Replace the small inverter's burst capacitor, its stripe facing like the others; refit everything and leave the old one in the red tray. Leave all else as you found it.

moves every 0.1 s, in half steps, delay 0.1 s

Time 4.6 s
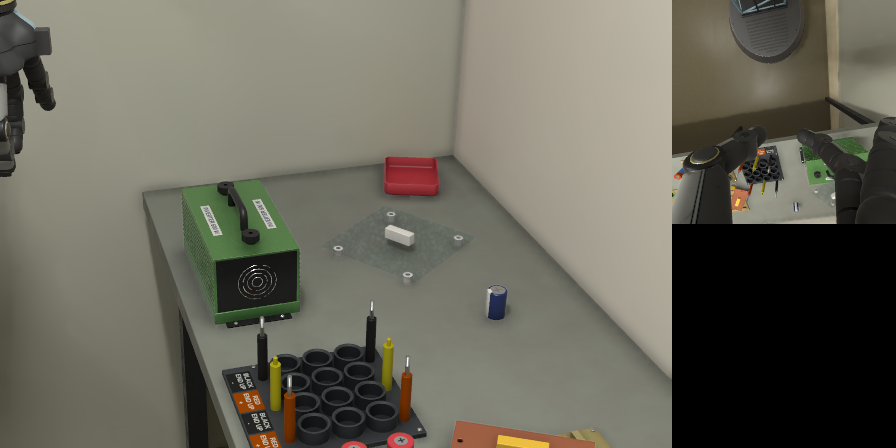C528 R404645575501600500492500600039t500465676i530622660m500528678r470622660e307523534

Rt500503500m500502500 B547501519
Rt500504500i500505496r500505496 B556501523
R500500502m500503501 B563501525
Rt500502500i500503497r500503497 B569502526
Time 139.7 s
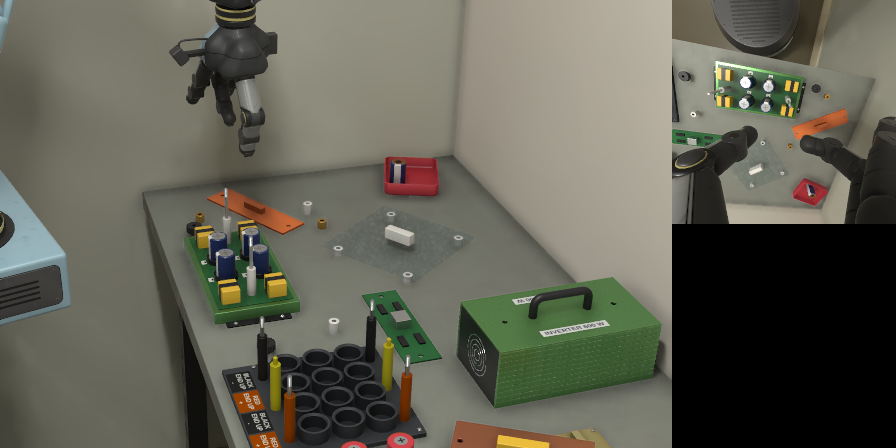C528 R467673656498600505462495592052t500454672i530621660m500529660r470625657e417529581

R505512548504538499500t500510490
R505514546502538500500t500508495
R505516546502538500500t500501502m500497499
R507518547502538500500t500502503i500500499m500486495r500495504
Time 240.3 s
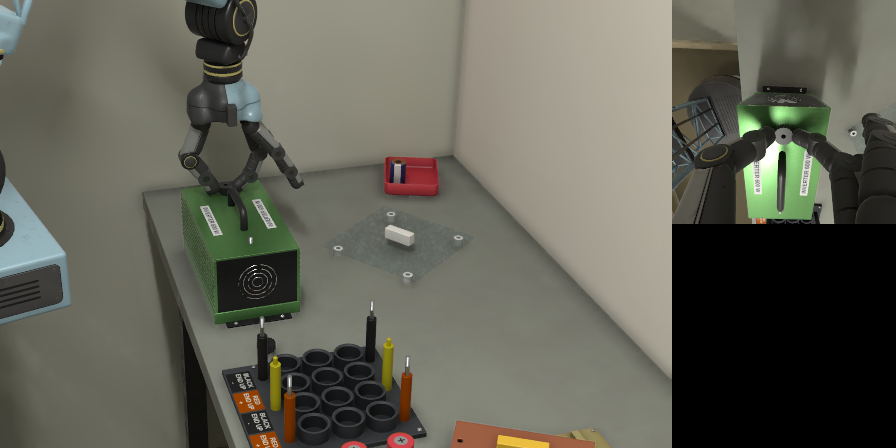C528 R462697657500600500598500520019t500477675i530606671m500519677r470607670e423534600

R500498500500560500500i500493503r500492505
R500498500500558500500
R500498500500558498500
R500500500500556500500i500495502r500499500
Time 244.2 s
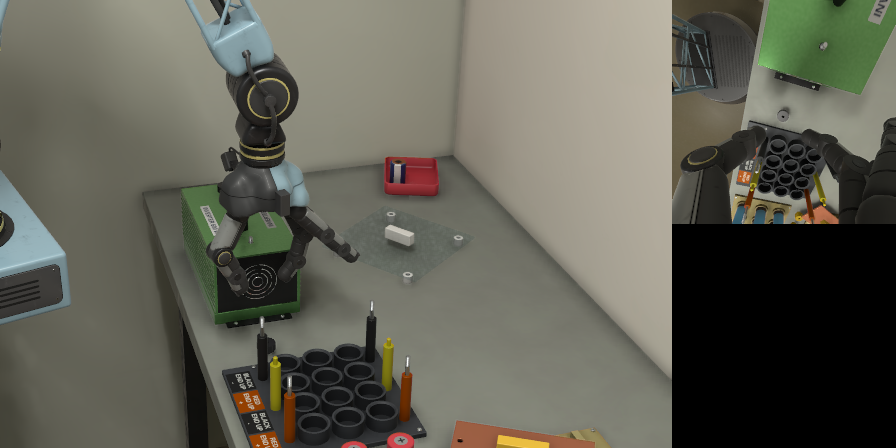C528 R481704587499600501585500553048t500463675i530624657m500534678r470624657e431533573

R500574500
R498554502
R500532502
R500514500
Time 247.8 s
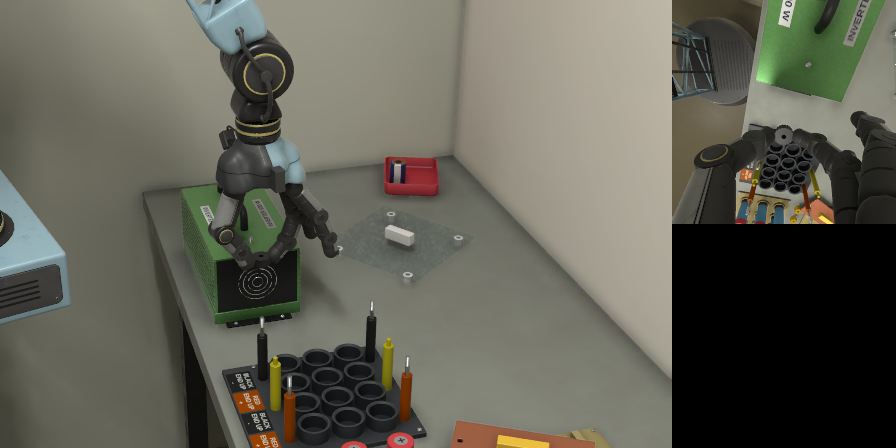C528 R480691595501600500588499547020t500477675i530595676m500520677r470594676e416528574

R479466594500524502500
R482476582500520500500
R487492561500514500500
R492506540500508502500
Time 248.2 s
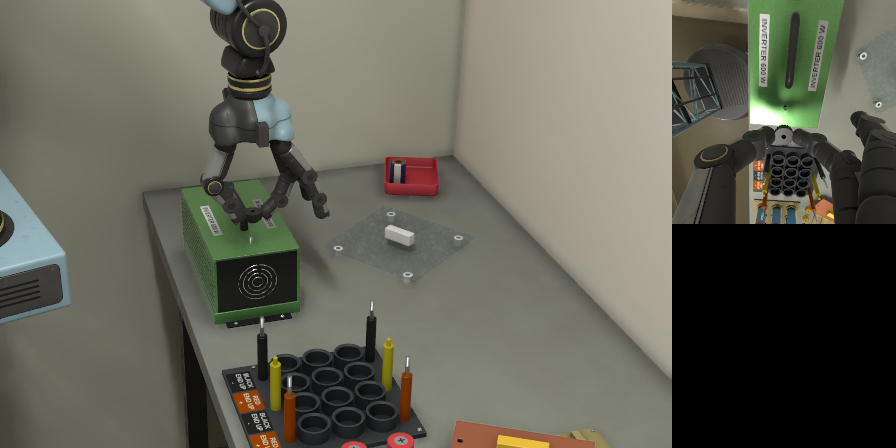C528 R475685614501600499595499532020t500477675i530595676m500520677r470594676e409526579

R497510519502504502500
hold
hold
hold
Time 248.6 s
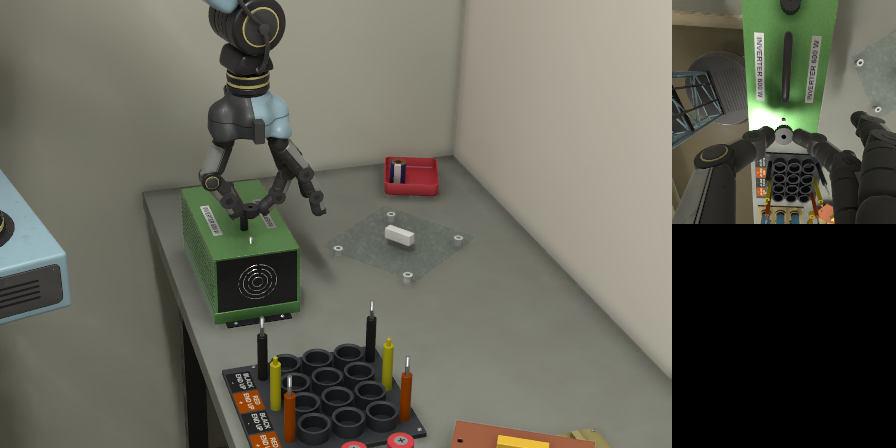C528 R475686617500600500595500530020t500477675i530595676m500520677r470594676e411527580

hold
hold
hold
R500502500
R500506500
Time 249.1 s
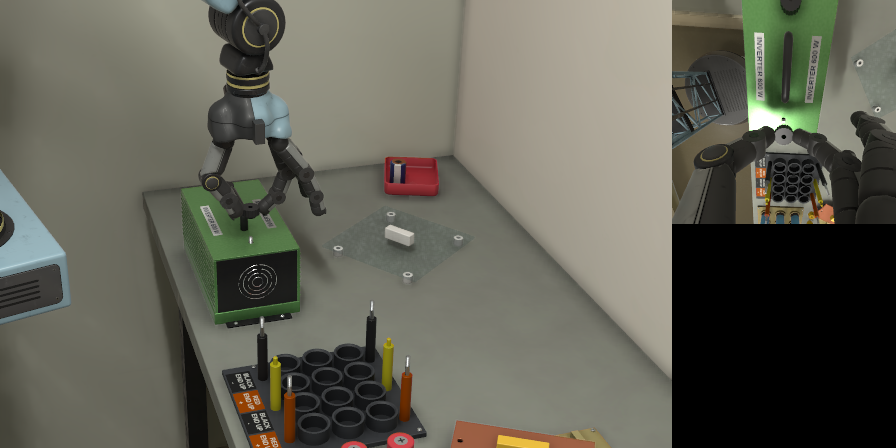C528 R475686617500600500595500531020t500477675i530595676m500520677r470594676e411527580

R500510500
R500512500
R500512500
R500512498
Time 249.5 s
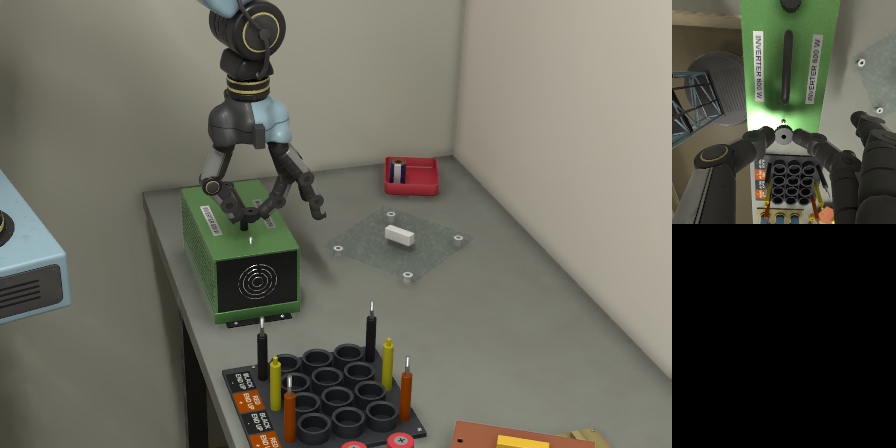C528 R475688617500600500595500531020t500477675i530595676m500520677r470594676e413527581

R500512498
R500512500
R500512500
R500512500
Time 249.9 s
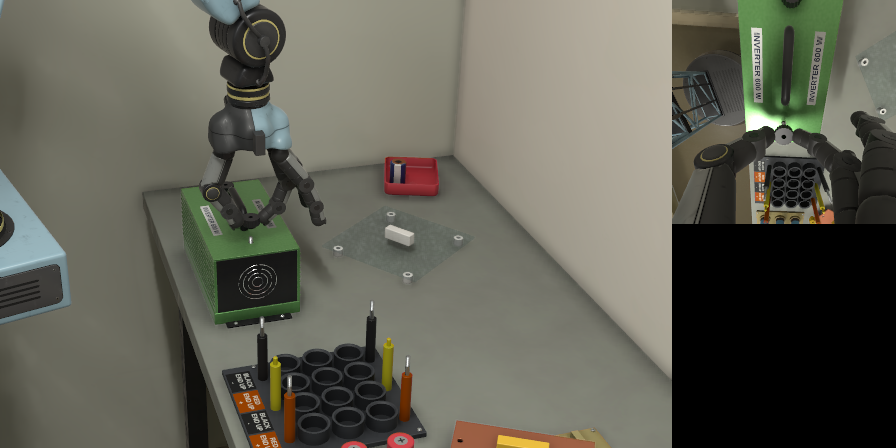C528 R475691617500600500595500531020t500477675i530595676m500520677r470594676e415528582

R500512500
R500510500
R500510500
R500512500
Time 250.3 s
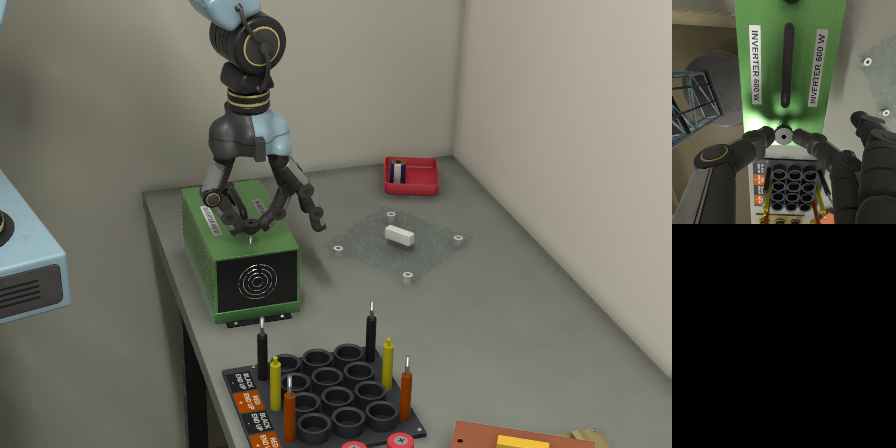C528 R475693617500600500595500531020t500477675i530595676m500520677r470594676e417528583

R500512500
R500512500
R500510498
hold
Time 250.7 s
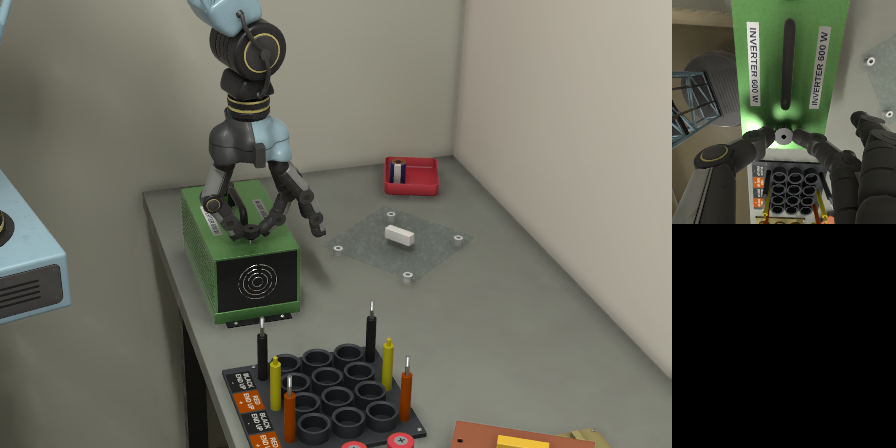C528 R475695617500600500595500531020t500477675i530595676m500520677r470594676e419529584

hold
R500500500
hold
Rt500507498m500490497
Rt500502499m500497499
R500498500t500499500m500501500
hold
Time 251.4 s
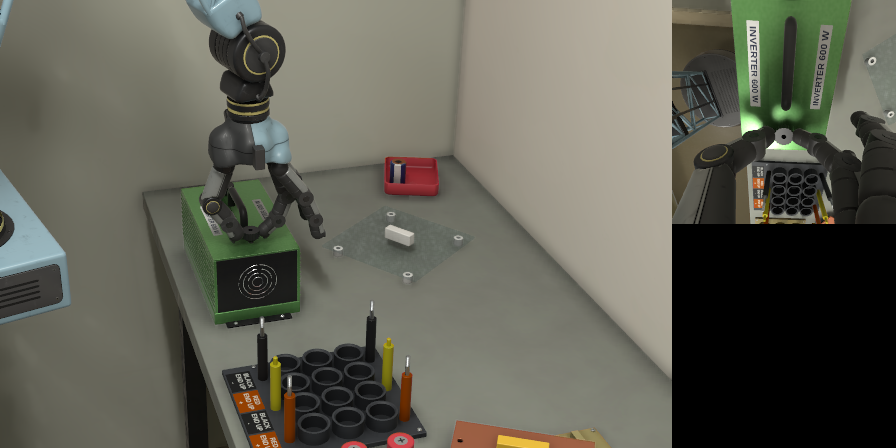C528 R475695617500600500595500531022t500476675i530595676m500521677r470594676e419529584

Rt500499500
R500502500t500499500m500501500
R501504504t500497500m500503500
R494504517t500496500m500504500
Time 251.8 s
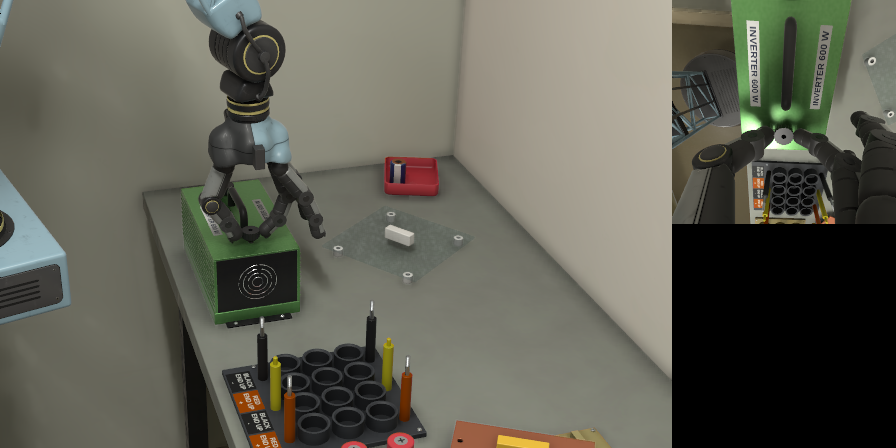C528 R475696617500600500595500531026t500474675i530595676m500523678r470594676e419530584

R486502528t500497500i500504498m500503500r500504498
R473500522t500498500i500515492m500502500r500515492
R469500507i500520488r500520489
R484500490t500499500i500519488m500501500r500520488
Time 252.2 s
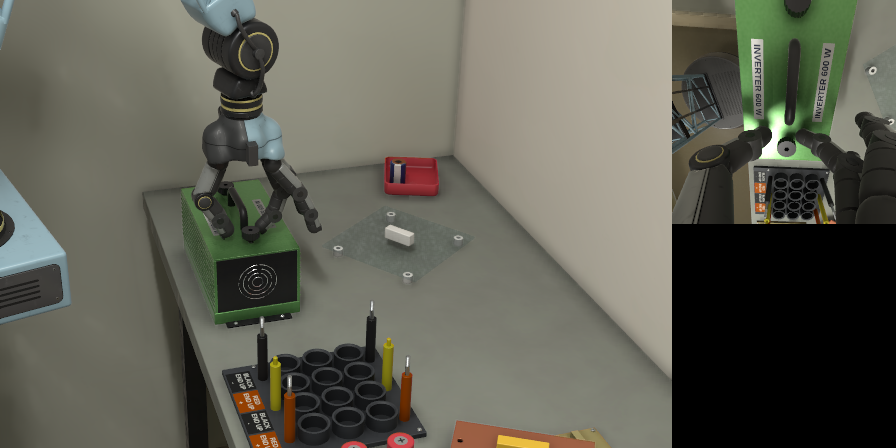C528 R471696621500600500595500531032t500471676i530608669m500526678r470607670e418529585

R507500479i500515489r500516489
R517500467r500510492
R514500456i500506496
R499500452m500498500r500503497
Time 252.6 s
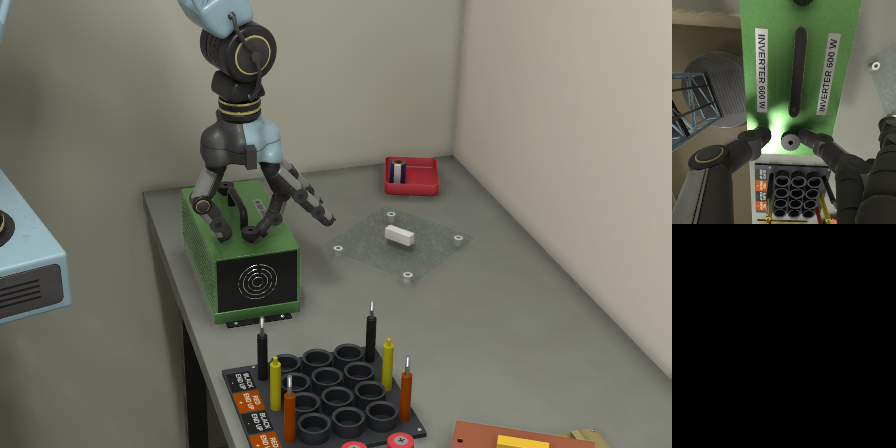C528 R472696616500600500595500531037t500471676i530622659m500531678r470621660e418529583

R494500458
R528500484m500494499r500504496
R563500513m500494499
R554502535m500498500
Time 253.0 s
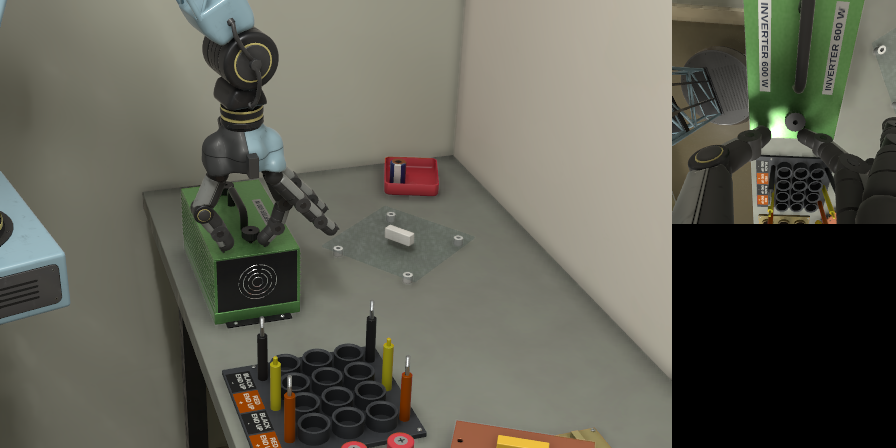C528 R475696611500600501595499531033t500471676i530623658m500527678r470621660e418529581

R513502547i500501499m500501500r500505496
R495498559
R500500571
R474500540t500509499r500501499
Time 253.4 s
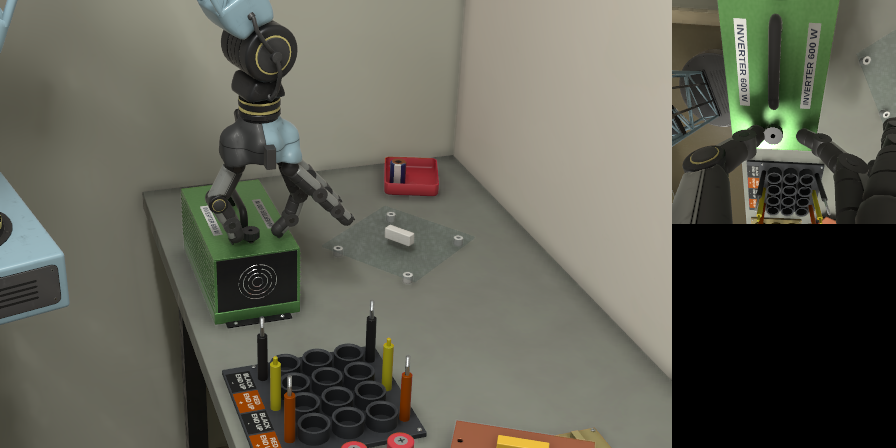C528 R479696622500600500595501531043t500461677i530624657m500527678r470625657e423531587

R434500491t500513498
R437498459t500508499
R481498450t500502500
R506502443t500499500
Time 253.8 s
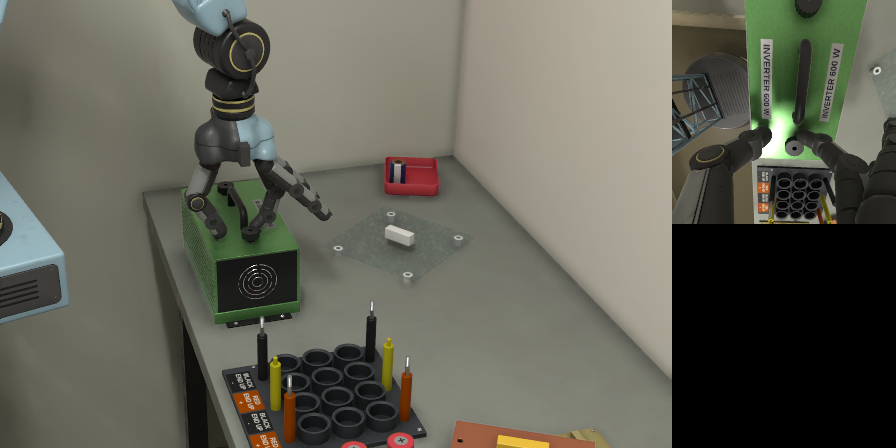C528 R470696618501600500595499531037t500472676i530624657m500532679r470625657e417529584

R503502435m500495499
R531500465m500491499
R570500508t500499500m500489498
R562502539m500495499
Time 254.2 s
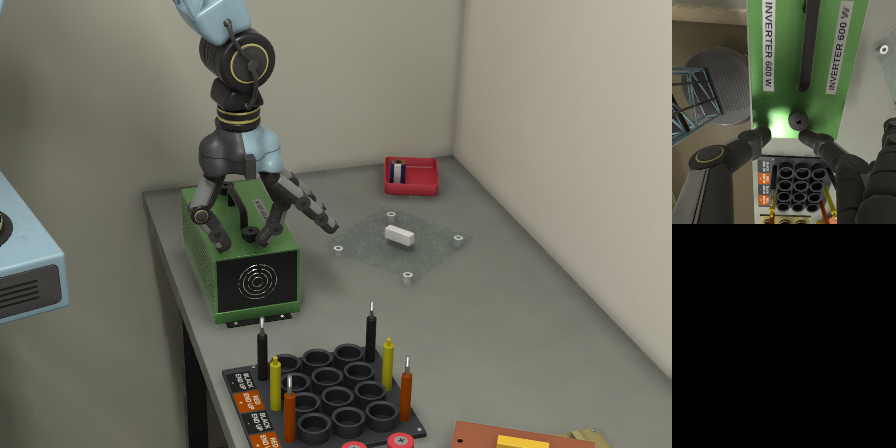C528 R477696612500600501595499531033t500471676i530624657m500527678r470625657e420529582

R517500548m500499500
R495496559m500501500
R500498569t500505499m500502500
R472500541t500510498
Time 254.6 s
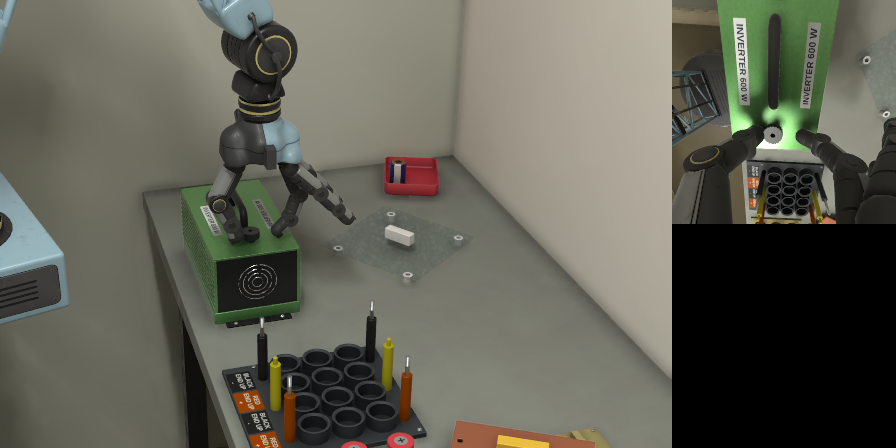C528 R479696622500600500595501531043t500461677i530624657m500527678r470625657e423531587

R432500494t500513497
R439498458t500508498
R483498452t500502500
R506502443t500499500
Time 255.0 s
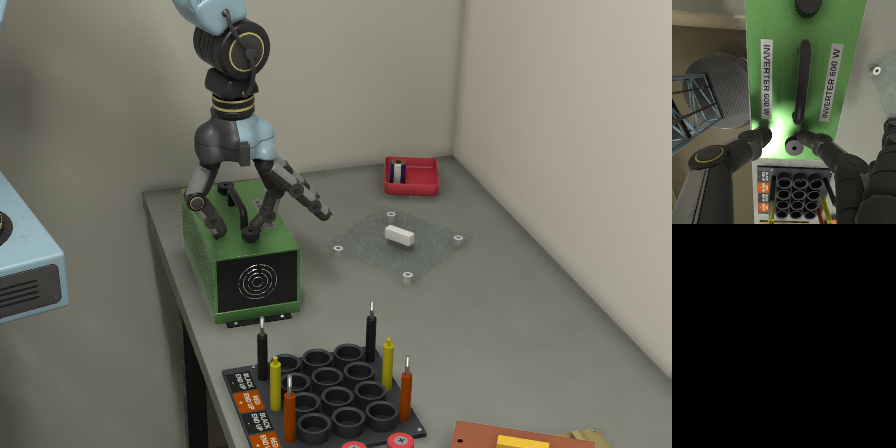C528 R470696618501600500595499531037t500472675i530624657m500532679r470625657e416529585

R494502432t500498501m500495500
R485500450m500491499
R491500479m500488498
hold
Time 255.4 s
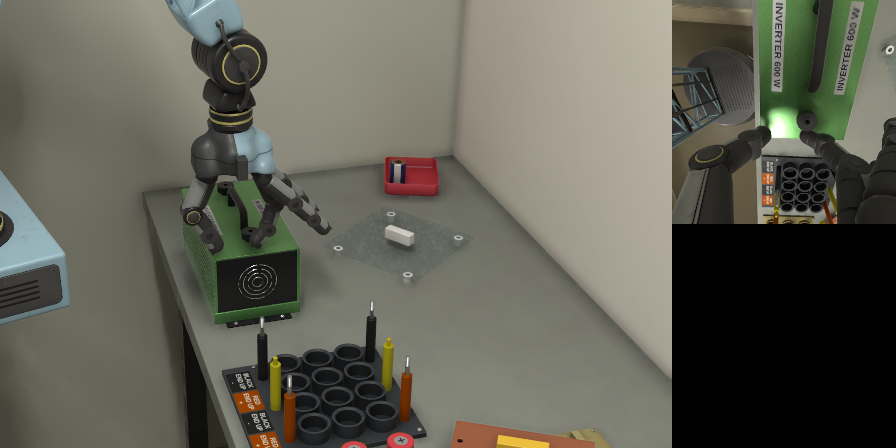C528 R469696609500600501595499531034t500470676i530624657m500528678r470625657e415528581

Rm500499500
Rm500502500
R525500508
R568500522
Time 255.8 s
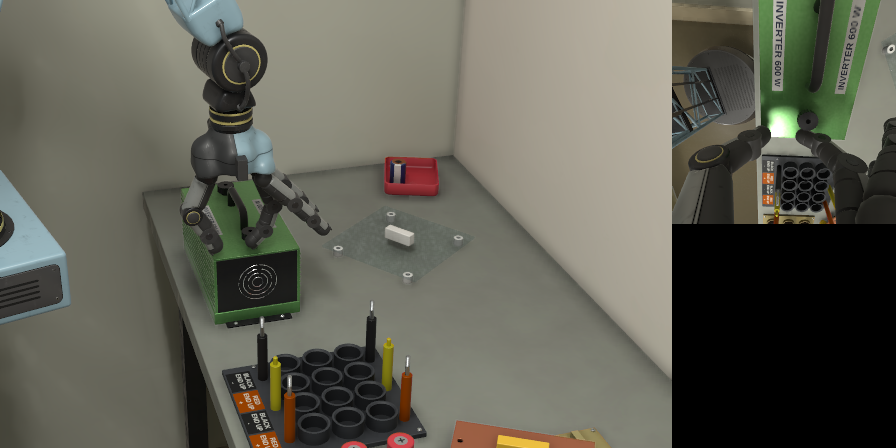C528 R471696609500600500595500531033t500470676i530624657m500527678r470625657e416528581

R576500535
R537502543
R500500553e511506517
R500498569e511508521
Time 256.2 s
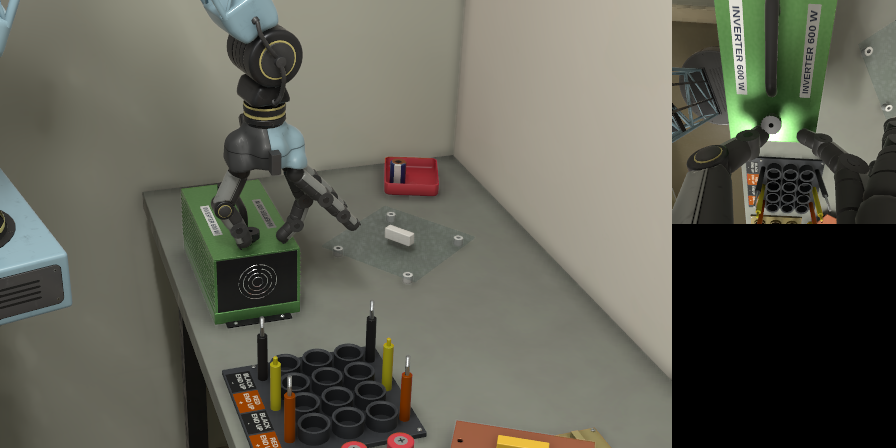C528 R479696615499600500595501531038t500466677i530624657m500528678r470625657e422531584

R490500558t500507498
R448500516t500513497
R429498472t500512497
R459498453t500504499
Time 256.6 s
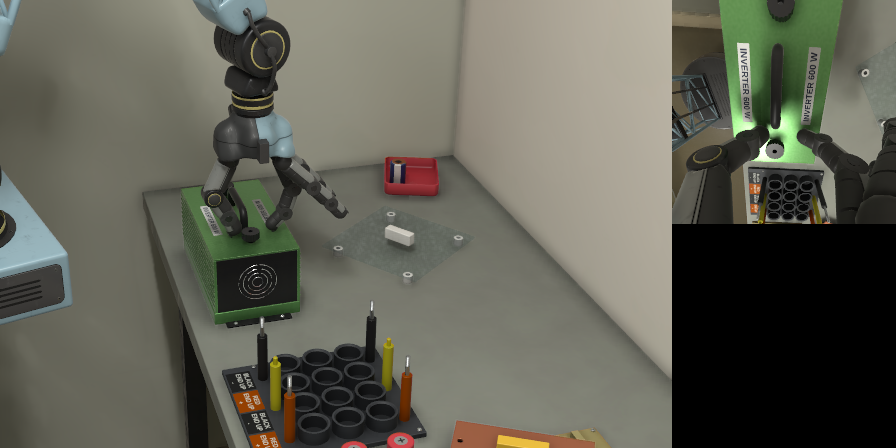C528 R471696621500600500595500531033t500471675i530624657m500528678r470625657e418529586

R498502448t500500501
R501504435t500498501
R512500446m500493500
R555500486m500489498
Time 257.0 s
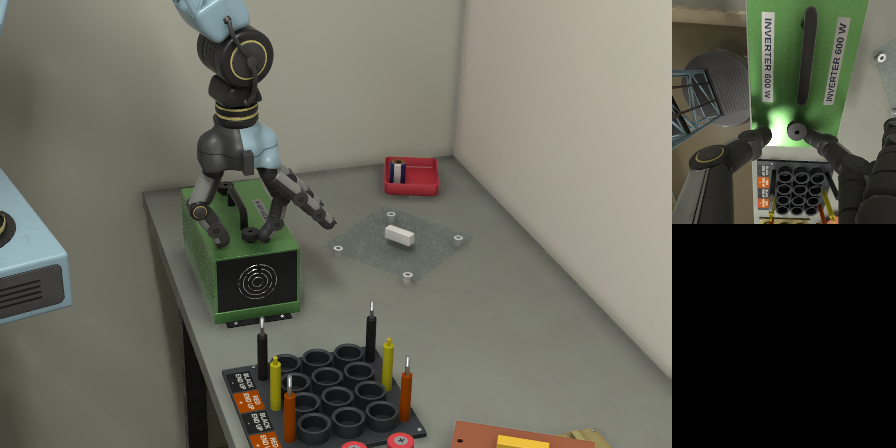C528 R471696611500600501595499531039t500471676i530624657m500534679r470625657e416528581

R573500528m500491498
R539502543m500498499
R499498551m500501500
R500498569
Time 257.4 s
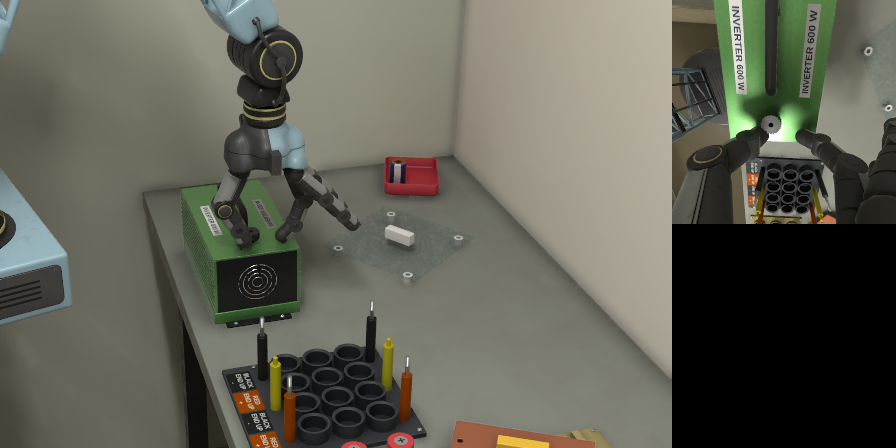C528 R479696616499600500595501531039t500464677i530624657m500526677r470625657e422531584

R488500558t500507499
R448500518t500512498
R429498472t500512498
R461498453t500504499
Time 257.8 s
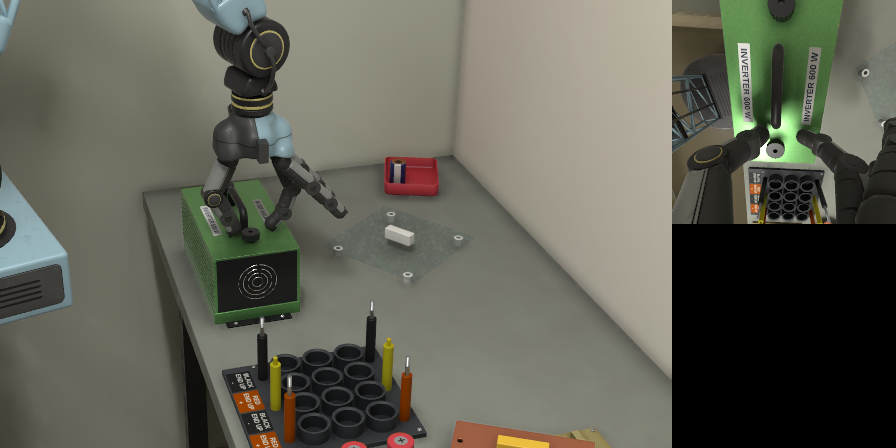C528 R473696622500600500595500531034t500470676i530624657m500527678r470625657e421530587

R498502448t500500499
R500504433t500498500m500498500
R512500446m500493499
R555500486m500489498
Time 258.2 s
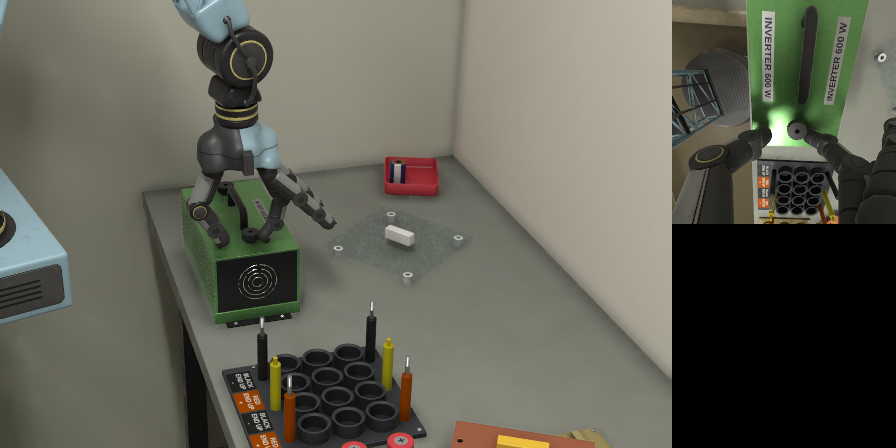C528 R471696610500600501595499531039t500471675i530624657m500533679r470625657e416528581

R573500528m500491498
R539502545m500498500
R500498553m500501500
R500498569
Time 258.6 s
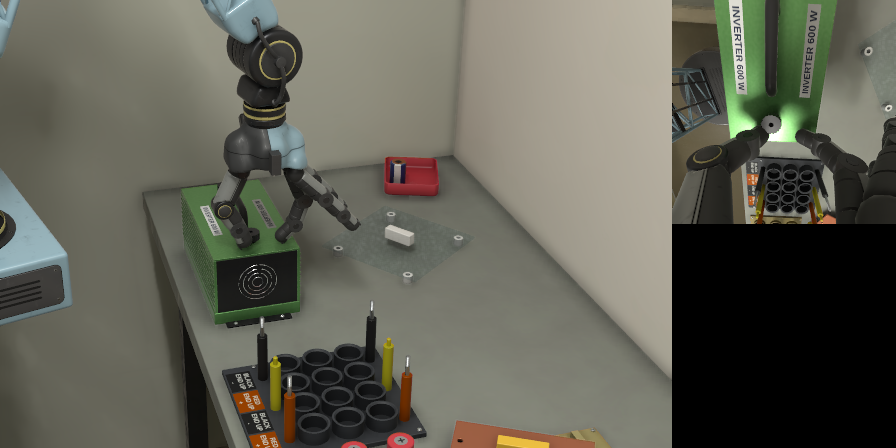C528 R479696616499600500595501531039t500464677i530625657m500526678r470625657e422531585

R490500558t500507499
R448500516t500512498
R429498472t500512498
R459498453t500504499
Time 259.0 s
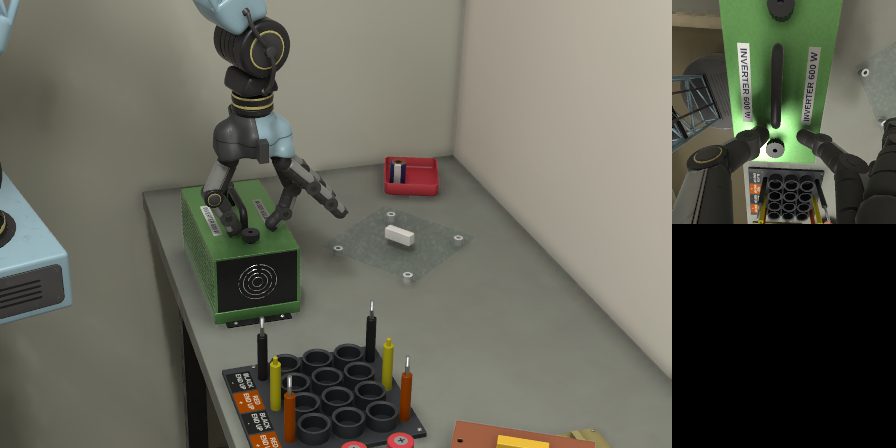C528 R471696621500600500595500531033t500471676i530624657m500527678r470625657e418529586

R500502447t500499500
R501504435t500498500m500498500
R512500446m500493499
R555500486m500489498
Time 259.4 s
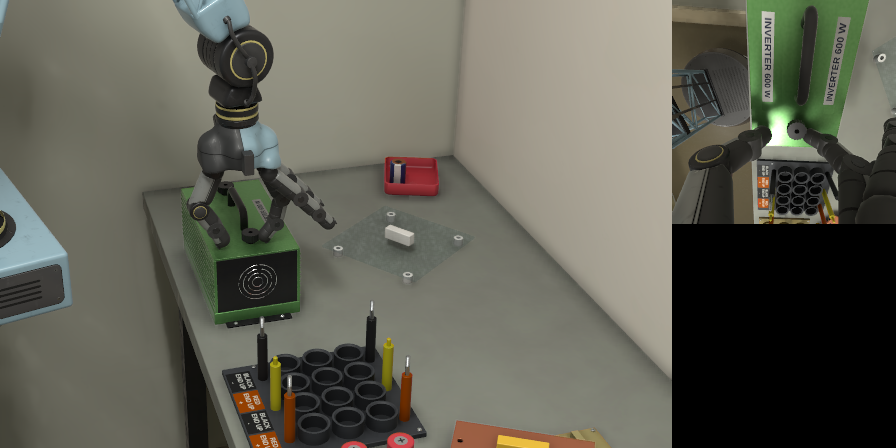C528 R471696611500600501595499531040t500471676i530624657m500534679r470625657e416528582

R573500526m500490498
R539502545m500498500
R500498553m500501500
R500498569m500502501
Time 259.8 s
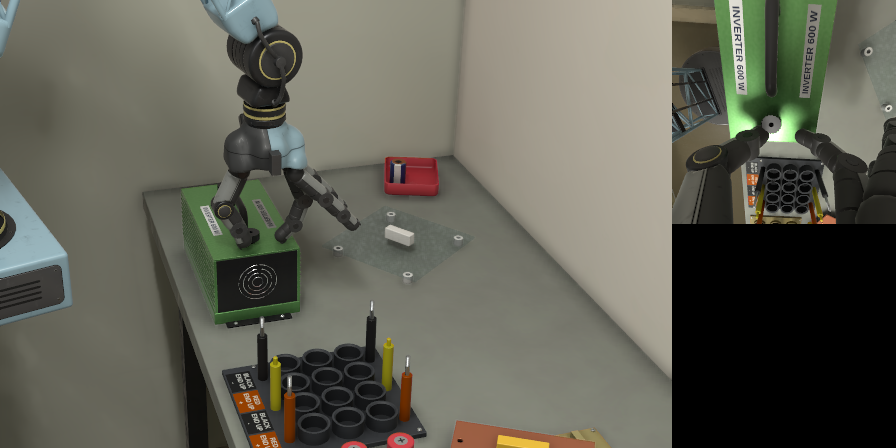C528 R479696616499600500595501531039t500464677i530625657m500526678r470625657e422531585

R490500558t500507499
R448500516t500512498
R429498470t500512498
R461498453t500504500
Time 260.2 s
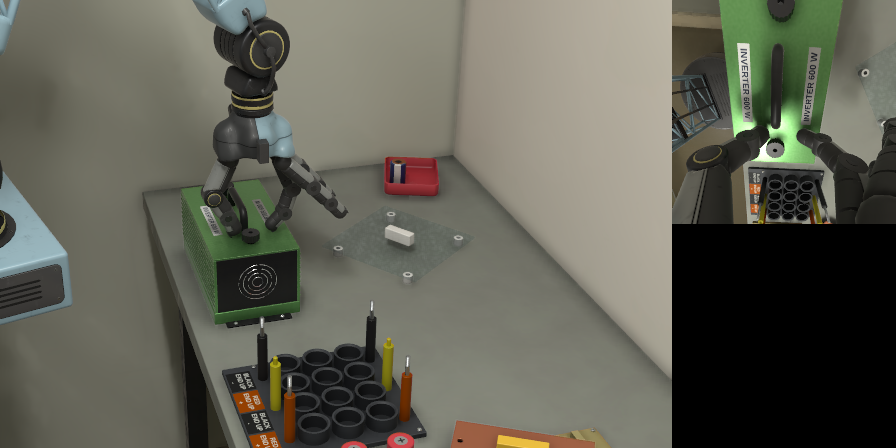C528 R473696622500600500595500531035t500469676i530624657m500527678r470625657e420530588

R500500447t500500501
R501504435t500498500
R487500437t500498500m500494498
R485500464m500489498
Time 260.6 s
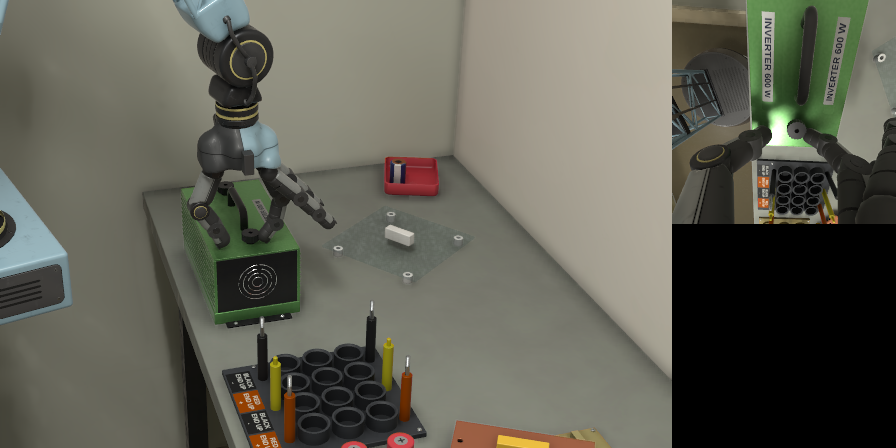C528 R470696610500600501595499531041t500471676i530625657m500535680r470625657e415528582

Rm500489497
Rm500496499
Rm500501500
R508500501
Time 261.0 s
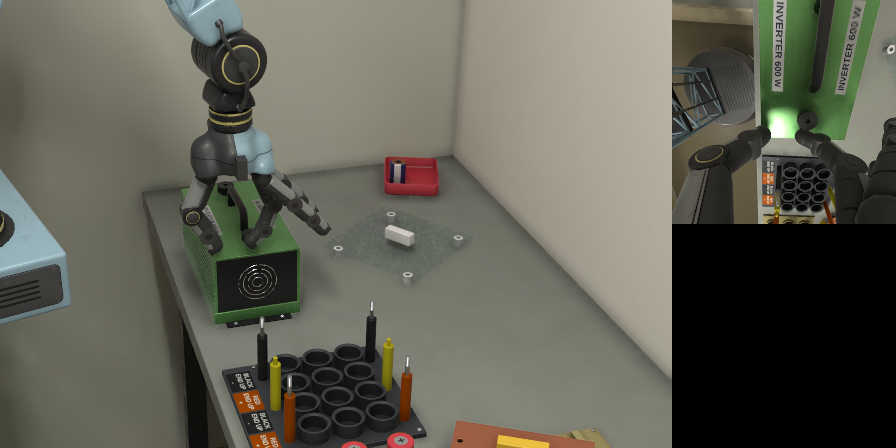C528 R469696609500600500595500531032t500470676i530625657m500525677r470625657e414528581

R547500515
R581500529
R563500541
R515500546
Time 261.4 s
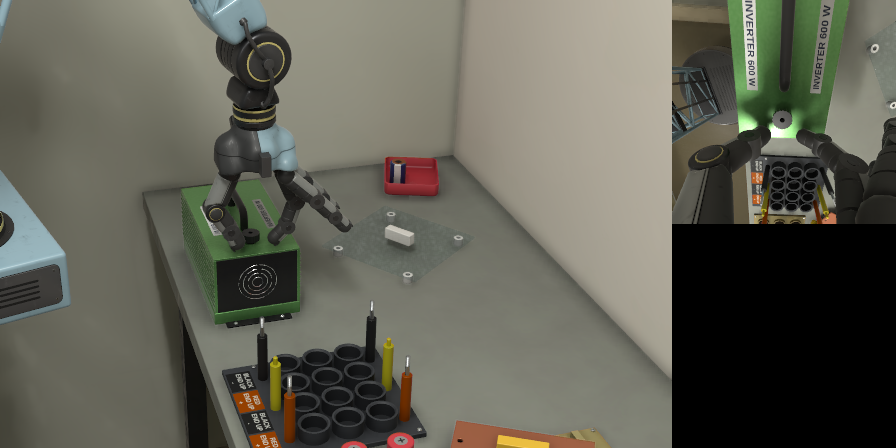C528 R480696613500600500595500530034t500470676i530625657m500527678r470625657e420530583

R493498560
R498500571t500505499e509506521
R472502541t500510498
R432500492t500513497
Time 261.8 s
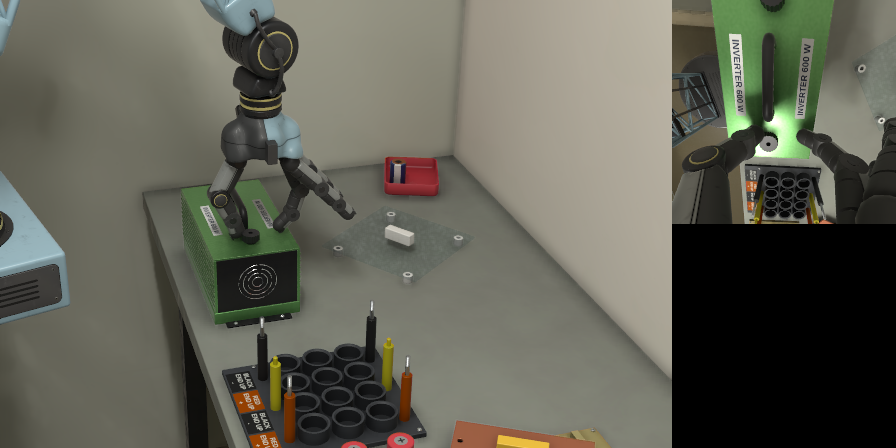C528 R479696624500600500595500531041t500463677i530625657m500527678r470625657e423531587

R437496459t500508498
R481498452t500502500
R506502443t500499500
R500502433t500498501
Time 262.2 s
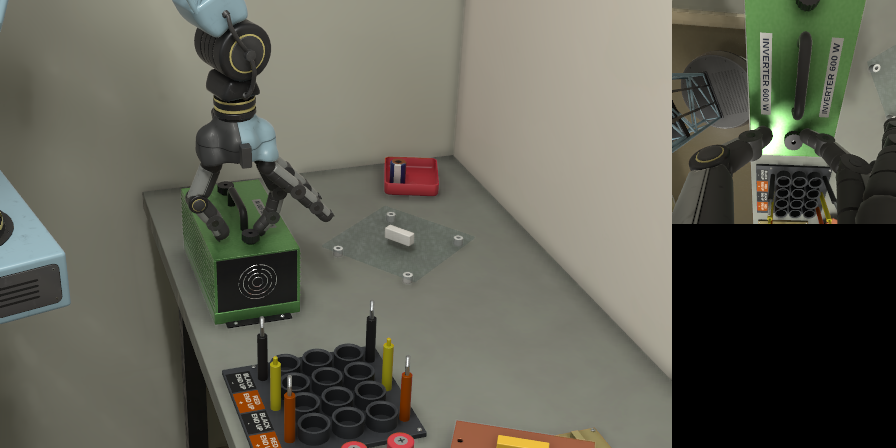C528 R472696616501600500595499531039t500472675i530625657m500534679r470625657e416529583

R529500463m500492499
R570500508m500489498
R562502539m500495499
R517500548m500499500
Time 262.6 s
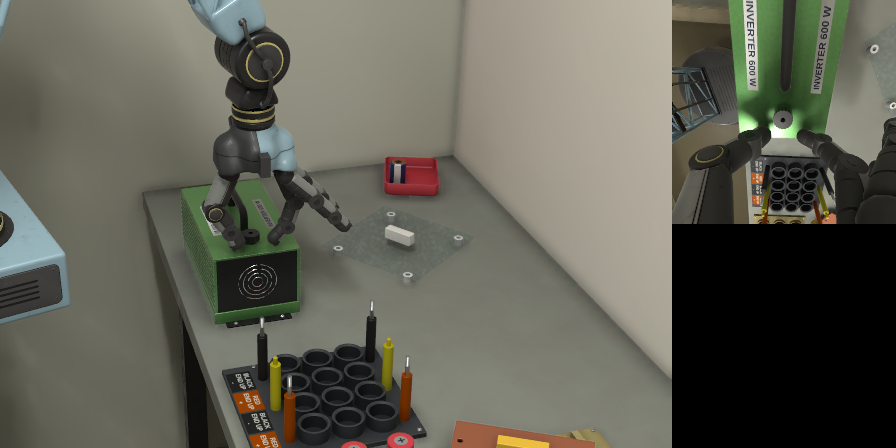C528 R480696613500600500595500531033t500471676i530625657m500527678r470625657e420530582

R495498559m500501501
R500500571
R470502545t500509498m500501500
R433500498t500514497
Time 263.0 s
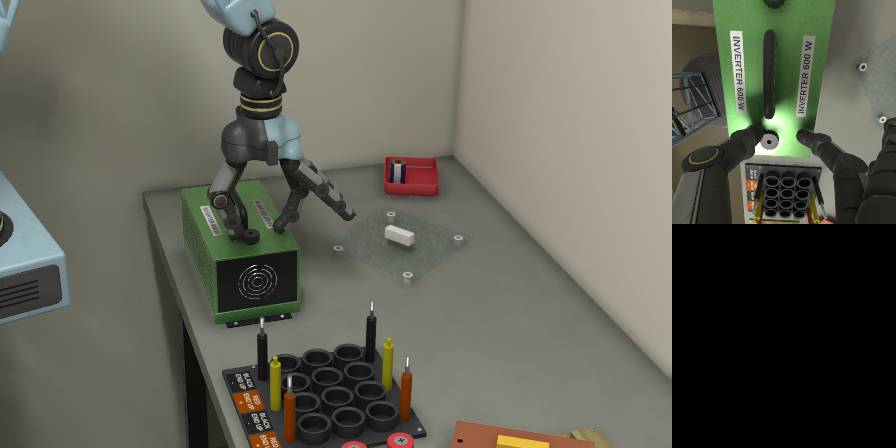C528 R479696623500600500595500531042t500462677i530625657m500527679r470625657e423531587

R439498458
R483498450t500502500
R506502443t500499501
R500502429498500502500
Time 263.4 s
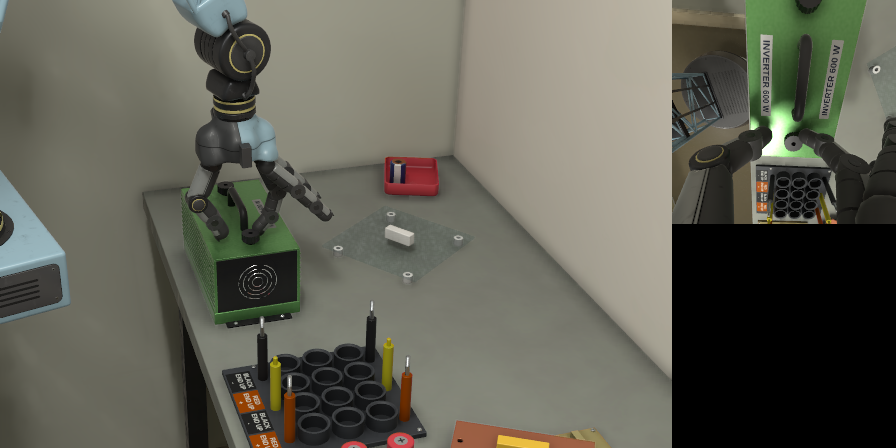C528 R471696616501600500595499532040t500471676i530625657m500535679r470625657e416529584

R510500456498488500500t500499500m500491498
R534500499498472500500m500488498
R535502535500462500500m500492499
R512504543500462502500m500499500
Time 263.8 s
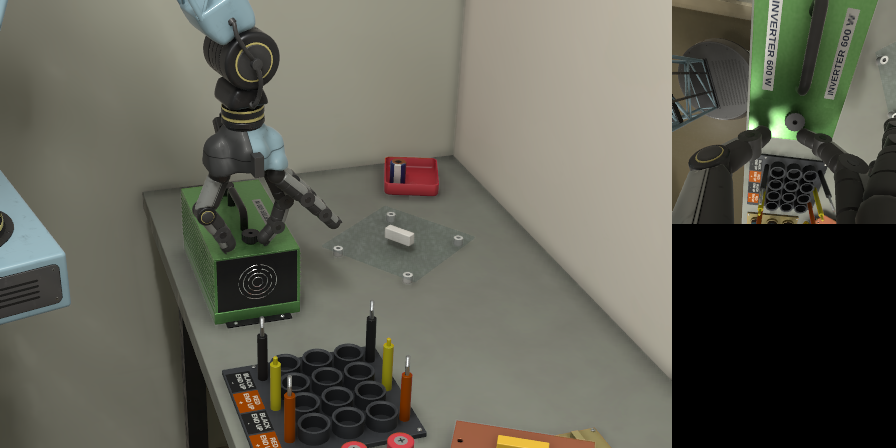C528 R476696613500600500589500546031t500471676i530625657m500525678r470625657e419529582

R494502531500474500500m500502500
hold
hold
hold
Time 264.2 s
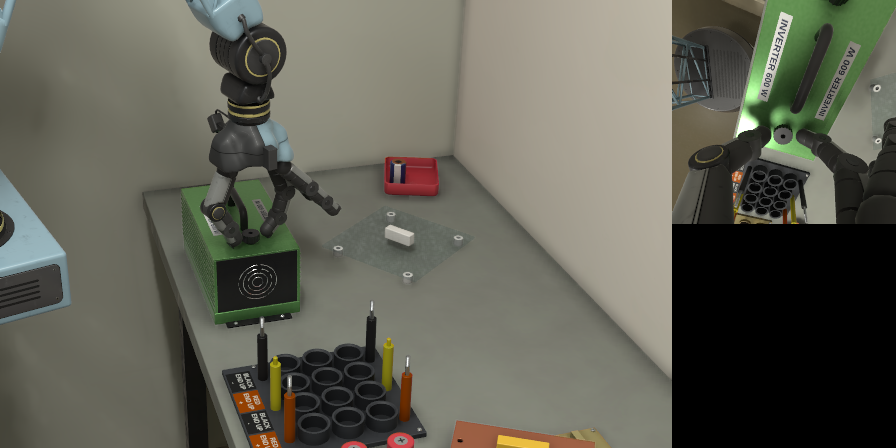C528 R475696617500600500583500556033t500471676i530625657m500527678r470625657e420530584

hold
Rt500503500m500497500
R500500500t500507500m500494500
Rt500510500m500491500
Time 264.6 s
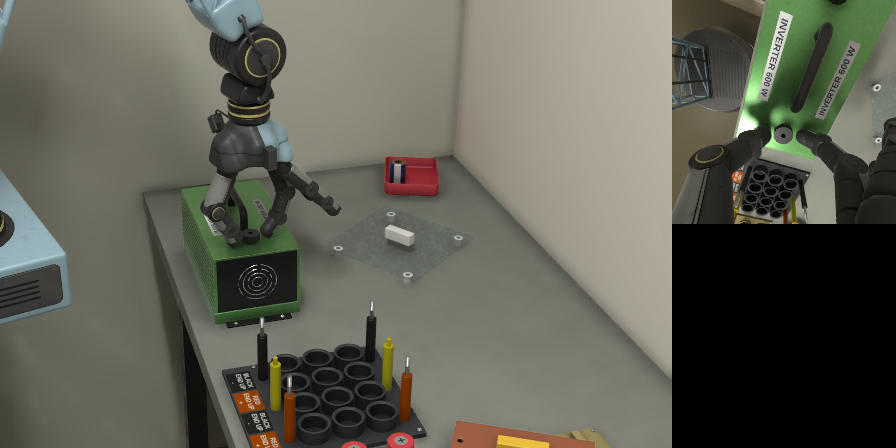C528 R475696617500600500583500556029t500473676i530625657m500525678r470625657e420530583

Rt500501500m500498500
Rt500506498i500496503m500491497r500497503
Rt500513495i500493506m500481492r500493506
Rt500518492i500492506m500473488r500493506
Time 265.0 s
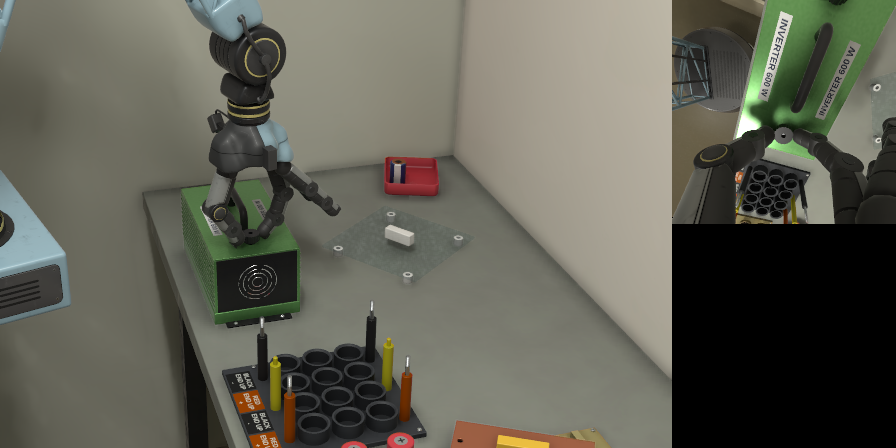C528 R475697617500600500583500556021t500476676i530621660m500520677r470622659e420530583

R500500500500504500500i500492506m500475489r500492506
R500500500500522500500t500519493i500492506m500474489r500492506
R500498500500544500500i500492505r500492506
R500498500500556500500i500492505r500492505
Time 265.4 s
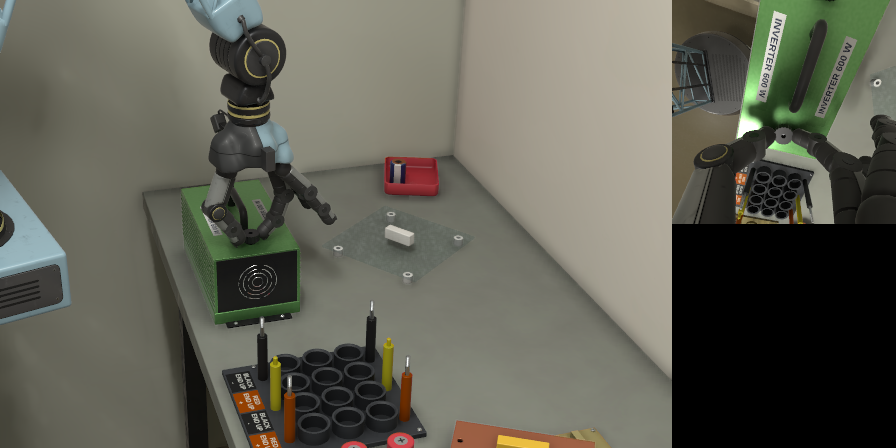C528 R475697617500600500588500548020t500477675i530613666m500520677r470614666e420530584

R500500502500560500500i500492505r500492505
R500500502500560500500i500492505r500492505
R501500504500560500500i500492504r500492505
R500498502500560500500i500491504
